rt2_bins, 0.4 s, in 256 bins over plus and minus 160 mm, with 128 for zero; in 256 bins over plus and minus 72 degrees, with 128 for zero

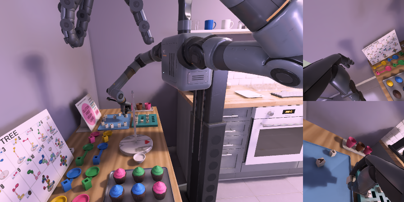R 343 -418 63, 0 0 -100, -60 -80 0, 6, tips 16 30 123, 25 60 125, 6 44 69, -13 40 61. L 391 464 571, 0 0 -100, -100 0 0, 96, tips 17 13 122, 29 -106 123, 6 -107 125, -18 -107 121. Base. Camera 395 752 549, -21 -93 -31, -97 23 -3

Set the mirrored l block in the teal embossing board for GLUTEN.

0 108 127 138 128 128 87 255 128 128 128 128 128 128 128 128 125 128 129 125 128 128 128 128 128 128 0 128 128 128 128 128 128 128 128 128 128 128 128 128 128 128
